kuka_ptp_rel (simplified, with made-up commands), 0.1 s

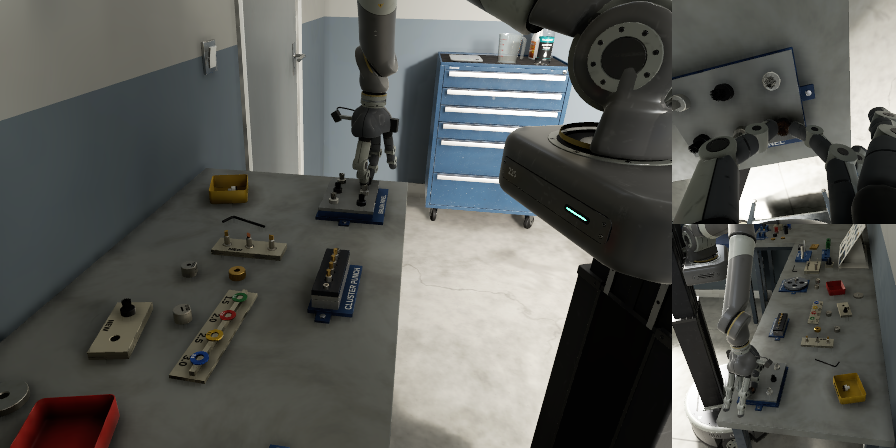R joints 54 63 -39 84 34 57 1, 184 -621 55, 3 -2 -100, -60 -80 0, 13, tips 0 -20 174, 30 113 166, 0 16 177, -30 109 170. Torso joints 883. Camera 508 483 483, -19 -88 -44, -98 21 2

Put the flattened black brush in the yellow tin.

PTP_REL {A1 -0.11, A2 -0.42, A3 -0.27, A4 -0.06, A5 -0.52, A6 0.59, A7 0.08}
GRIP(0.0)
SET_index({index_x 0.0, index_y -2.4, index_z 1.9})
